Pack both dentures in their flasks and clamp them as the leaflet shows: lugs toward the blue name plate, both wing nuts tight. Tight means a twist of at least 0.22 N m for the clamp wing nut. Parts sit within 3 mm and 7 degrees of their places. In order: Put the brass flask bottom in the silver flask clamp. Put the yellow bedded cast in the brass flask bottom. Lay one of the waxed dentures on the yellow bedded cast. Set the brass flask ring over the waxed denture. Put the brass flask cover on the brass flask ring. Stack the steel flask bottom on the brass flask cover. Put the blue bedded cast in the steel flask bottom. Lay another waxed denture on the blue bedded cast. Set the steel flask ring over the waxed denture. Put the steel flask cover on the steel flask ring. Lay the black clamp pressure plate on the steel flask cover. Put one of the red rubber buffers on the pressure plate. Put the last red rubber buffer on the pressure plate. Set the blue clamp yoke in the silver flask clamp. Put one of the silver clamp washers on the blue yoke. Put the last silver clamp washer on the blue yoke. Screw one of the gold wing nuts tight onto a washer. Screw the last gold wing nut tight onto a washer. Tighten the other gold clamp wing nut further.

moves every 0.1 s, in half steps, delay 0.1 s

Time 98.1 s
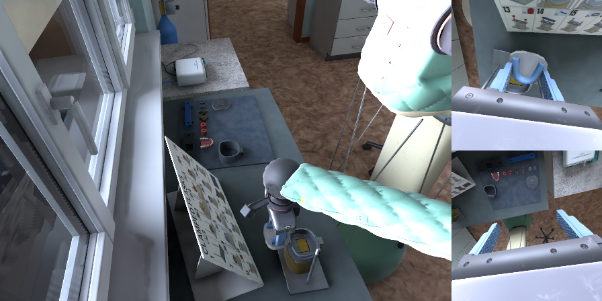C544 R488569544500600500483500598110e540569646 L529680360500600501485499599056e632591293

L589498505
L564512511
L537522508
L515518505
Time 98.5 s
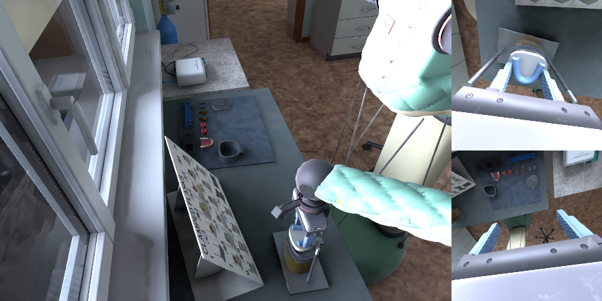C544 R489569544500600500483500598110e540569645 L543683361500600500485500599056e642591292

L505506504
hold
hold
hold
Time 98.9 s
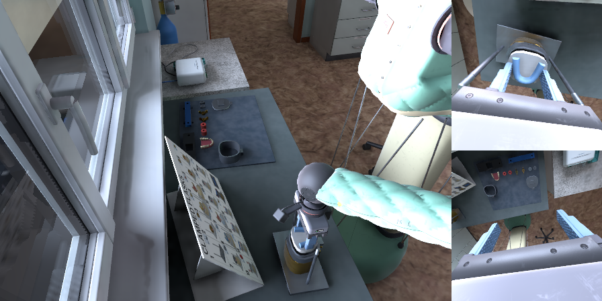C544 R488569544500600500483500598110e540569645 L543684361500600500485500599056e642591292

hold
hold
L499496504
hold
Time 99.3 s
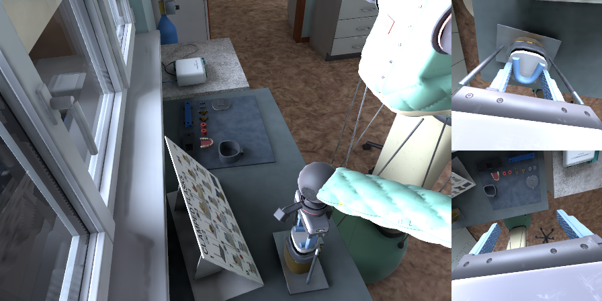C544 R488569544500600500483500598110e540569645 L543684361500600500485500599056e642591292

hold
hold
hold
L504498501499500497500
L502502501500500494500
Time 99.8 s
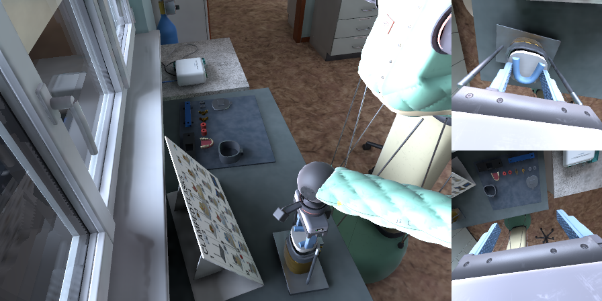C544 R488569544500600500483500598110e540569645 L543684361500600500485500599056e642591292

L502512501
L502520501
L504522501
L504518501
